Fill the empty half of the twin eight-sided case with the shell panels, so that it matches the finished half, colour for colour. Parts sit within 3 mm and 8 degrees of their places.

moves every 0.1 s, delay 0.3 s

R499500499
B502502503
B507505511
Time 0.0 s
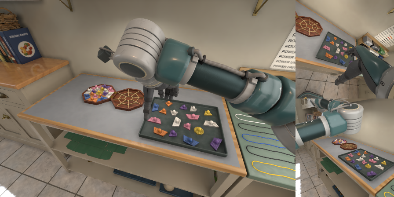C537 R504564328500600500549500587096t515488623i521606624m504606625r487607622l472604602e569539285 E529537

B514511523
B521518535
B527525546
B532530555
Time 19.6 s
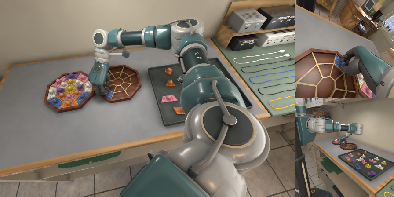C557 R449626342498600495467495406009t515536624i524561625m507560625r490543556l478541551e530561347 E454557

Rt500499500i500502500m500501500
R500498499500500500500t500498500i500502500m500502500
Rt500497500i500503500m500503500
R500495499t500490500i500508500m500509500r500498504l500500502
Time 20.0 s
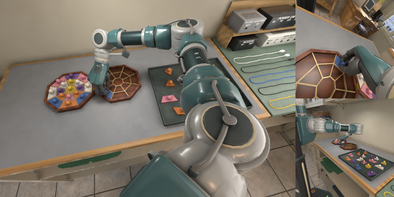C557 R449626342499600495467495406011t515535624i524562626m506561625r490543556l478541551e530561347 E454557

R500493498t500489500i500509500m500510500l500499503
R500488498t500490500r500498507l501498506
R502484499r500500504
R509482500500502500500r500500504l500500503
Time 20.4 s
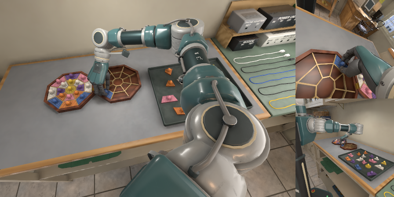C557 R449625342498600495467495406023t515529624i524568626m506567625r490542557l478541552e530561347 E454557

R519483502501504499500r500500502l500500502e521489499
R532486504501506499500r500500502l500500502
R541490506501508499500r500500502
R548493507501510499500
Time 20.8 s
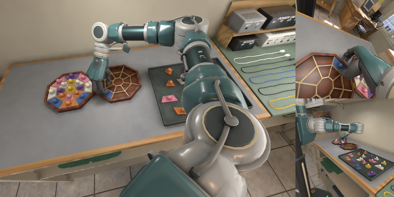C557 R451619343498600495465495406036t515522624i524572626m506572625r490541563l478540557e532559347 E454557

R551495508502510499500r500499501
R552497508502510499500r500499501
R553499508501510499500
R553501508501511499500
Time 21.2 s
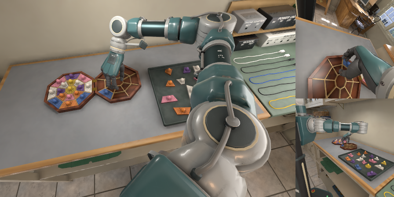C557 R468615346499600498454497411036t515521624i524573626m506572625r490541565l478539559e549555344 E454557

R553502508501511499500
R552503508500510499500
R552504508500510500500
R553505509500510500500
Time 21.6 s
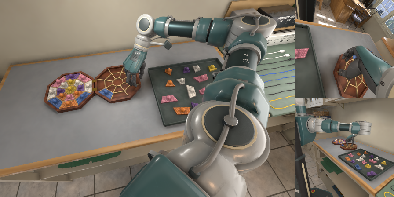C557 R489615350500600500442500419036t515521624i524573626m506572625r490540566l478539559e569553335 E454557

R552506508500510500500e529494474
R545506507500509499500e522496478
R537505506500507499500e517499483
R527503504500505500500
